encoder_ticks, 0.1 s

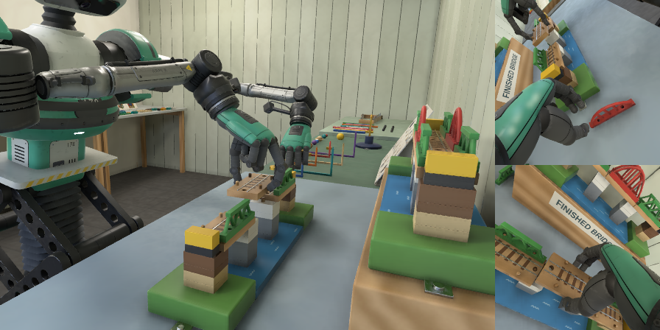R joints 90 27 -83 106 47 -87 78, 528 2 146, 1 1 -100, 100 0 1, 53, tips 15 12 124, 24 80 125, 6 81 125, -10 43 56, -22 42 51. L joints 78 67 -74 86 117 -73 -75, 501 303 82, 1 1 -100, -6 100 1, 26, tips 15 -27 125, 24 -67 126, 6 -67 125, -10 -40 66, -21 -39 60. Torso joints 216. Base. Camera 770 -601 331, -38 89 -23, 92 40 2
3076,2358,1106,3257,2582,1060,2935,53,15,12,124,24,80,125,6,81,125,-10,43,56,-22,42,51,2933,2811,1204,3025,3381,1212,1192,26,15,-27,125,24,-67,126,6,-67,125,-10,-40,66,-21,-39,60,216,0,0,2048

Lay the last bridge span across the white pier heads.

3056,2360,1094,3255,2558,1076,2942,39,17,26,123,23,73,125,7,75,124,-10,43,56,-22,42,51,2933,2812,1204,3026,3381,1212,1192,26,15,-27,125,24,-67,126,6,-67,125,-10,-41,66,-21,-39,60,216,0,0,2048
